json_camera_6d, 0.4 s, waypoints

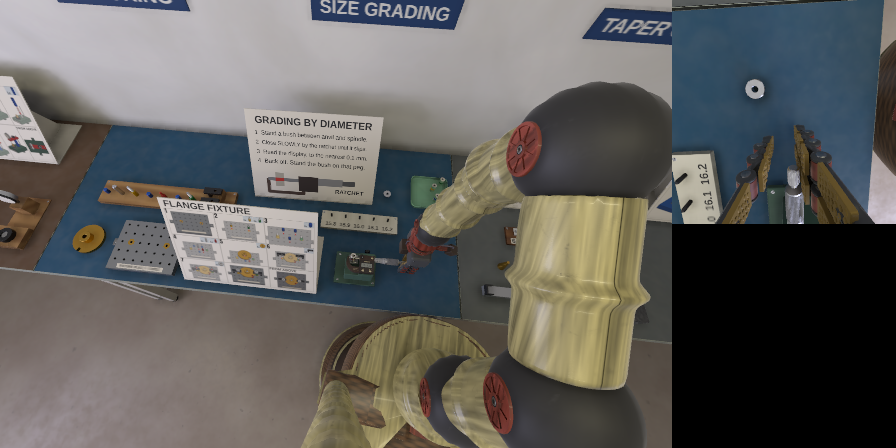R 216 122 917, 0 41 91, -11 91 -40, 27. Camera 937, 0 -42 -91
{"arm": {"position": [0.216, 0.122, 0.917], "rotation": [0.993, 0.106, -0.042, -0.114, 0.908, -0.404], "gripper": 0.027}}

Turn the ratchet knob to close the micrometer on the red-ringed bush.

{"arm": {"position": [0.216, 0.115, 0.903], "rotation": [0.993, 0.111, -0.042, -0.118, 0.904, -0.410], "gripper": 0.026}}
